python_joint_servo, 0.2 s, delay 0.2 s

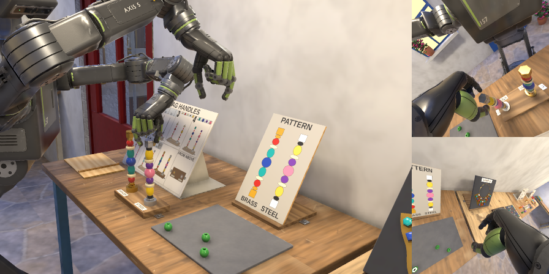R joints 132 53 -104 92 84 -90 57, 519 -329 399, -1 0 -100, 92 -39 -1, 20, tips 15 22 125, 15 72 125, 6 43 73, -10 40 66, -21 39 59. L joints 95 6 -86 76 130 -90 -81, 380 -72 221, 1 -1 -100, 89 46 1, 21, tips 16 -22 124, 15 -72 125, 6 -44 72, -10 -40 62, -21 -39 56. Torso joints 380. Base. Camera 365 -1179 547, 15 95 -27, 99 -16 2
right.servo_j([2.310, 0.932, -1.817, 1.608, 1.464, -1.578, 0.997])
right.gripper.move(0.020)
right.move_thumb(0.015, 0.022, 0.125)
right.move_index(0.015, 0.072, 0.125)
right.move_middle(0.006, 0.043, 0.073)
right.move_ring(-0.010, 0.040, 0.066)
right.move_little(-0.021, 0.039, 0.059)
left.servo_j([1.658, 0.104, -1.495, 1.319, 2.264, -1.570, -1.416])
left.gripper.move(0.021)
left.move_thumb(0.016, -0.022, 0.124)
left.move_index(0.015, -0.072, 0.125)
left.move_middle(0.006, -0.044, 0.072)
left.move_ring(-0.010, -0.040, 0.062)
left.move_little(-0.021, -0.039, 0.056)
torso.move(0.380)
base.move(0.000, 0.000, 0.000)

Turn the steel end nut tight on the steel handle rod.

right.move_thumb(0.015, 0.022, 0.124)
right.move_middle(0.006, 0.043, 0.074)
left.servo_j([1.661, 0.104, -1.492, 1.316, 2.266, -1.574, -1.414])
left.gripper.move(0.037)
left.move_thumb(0.015, -0.008, 0.124)
left.move_index(0.015, -0.085, 0.125)
left.move_middle(0.006, -0.043, 0.074)
left.move_ring(-0.010, -0.040, 0.066)
left.move_little(-0.021, -0.039, 0.059)
